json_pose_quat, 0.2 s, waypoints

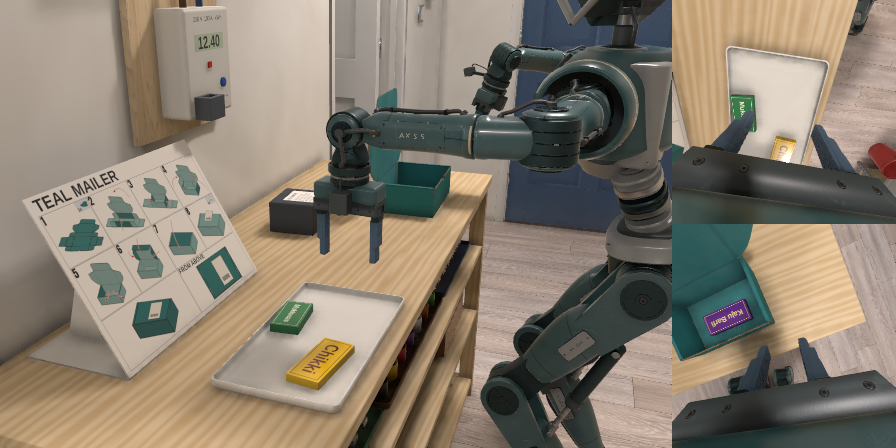R 402 -241 179, 34 0 -94, 0 -100 0, 40. L 333 589 131, 0 0 -100, -100 -8 0, 81. Base. Camera -172 1509 556, 47 -81 -34, -87 -50 0
{"right": {"position": [0.402, -0.241, 0.179], "rotation": [0.001, 0.985, 0.001, 0.171], "gripper": 0.040}, "left": {"position": [0.333, 0.589, 0.131], "rotation": [0.000, -0.734, 0.679, 0.001], "gripper": 0.081}, "base": [0.000, 0.000, 0.000]}

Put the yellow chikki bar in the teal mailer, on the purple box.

{"right": {"position": [0.403, -0.241, 0.178], "rotation": [0.000, 0.985, 0.000, 0.173]}, "left": {"position": [0.319, 0.646, 0.129], "rotation": [0.001, -0.742, 0.671, -0.003]}}
